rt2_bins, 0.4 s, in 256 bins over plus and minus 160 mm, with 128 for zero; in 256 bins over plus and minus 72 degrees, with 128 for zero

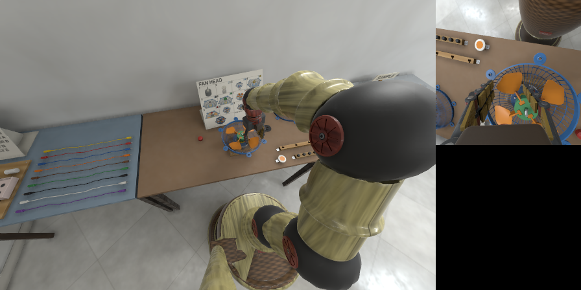R 446 -76 140, -1 -21 -98, -30 93 -20, 71. Base. Camera 43 181 791, 51 -8 -86, -15 -99 0

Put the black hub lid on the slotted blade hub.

0 155 99 157 132 132 153 173 128 128 128
